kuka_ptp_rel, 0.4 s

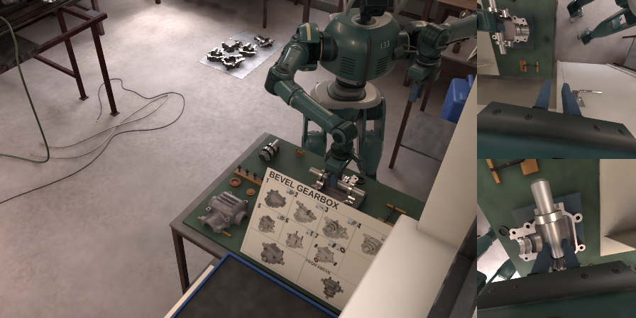R joints 100 24 -105 67 -77 83 -13, 577 -156 1010, 0 1 -100, 81 -59 0, 24. L joints 135 20 -107 78 -49 99 -81, 449 81 1259, 0 -1 -100, -70 71 -1, 22. Torso joints 426. Base. Camera 1663 -472 2157, -72 0 -69, 1 100 -1

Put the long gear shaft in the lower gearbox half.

R: PTP_REL {A1 -0.68, A2 1.28, A3 -0.15, A4 1.86, A5 -0.73, A6 -1.84, A7 0.56}
R: GRIP(0.3)
